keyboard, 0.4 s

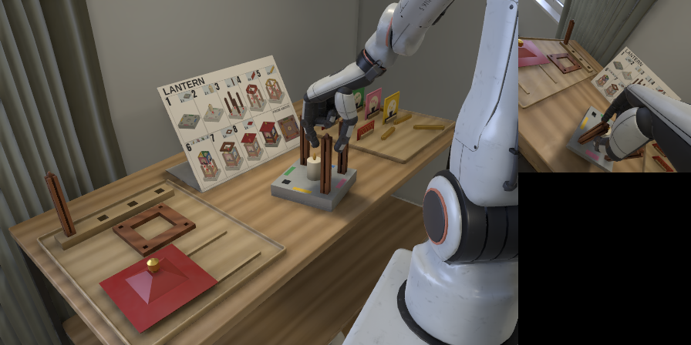R 134 416 871, -1 100 1, -86 -2 51, 19, tips 21 38 176, 22 95 178, 9 61 101, -14 58 91, -31 56 81. Base. Camera 585, -3 49 87, 100 6 0

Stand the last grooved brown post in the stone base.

> a1 r30 s1 x1 middle 0 1 3 ring 0 0 1 little 0 0 3
